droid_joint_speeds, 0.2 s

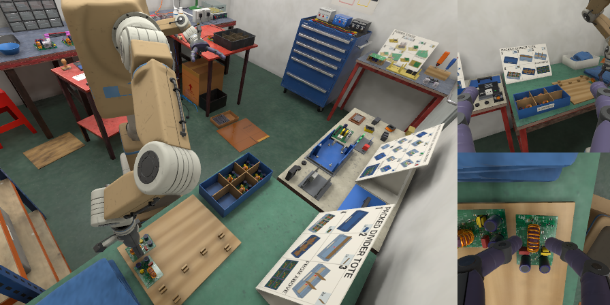R joints -9 75 -120 103 43 -24 -28, -127 -466 49, 0 0 -100, -29 96 0, 26, tips 0 -22 146, 0 21 146. L joints 24 39 -19 101 -66 31 125, 348 105 386, 0 -100 -7, -100 0 -1, 126, tips 0 75 146, 0 -74 147. Torso joints 675. Base. Camera -58 -823 812, 38 59 -71, 89 -43 12

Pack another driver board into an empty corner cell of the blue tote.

[0.00, 0.00, 0.00, -0.01, 0.00, 0.00, 0.00, 0.87, 0.000, 0.023, 0.000, 0.000, -0.025, 0.000, 0.00, 0.00, 0.00, 0.00, 0.00, 0.00, 0.00, 0.00, 0.000, 0.000, 0.000, 0.000, 0.000, 0.000, 0.000, 0.000, 0.000, 0.00]
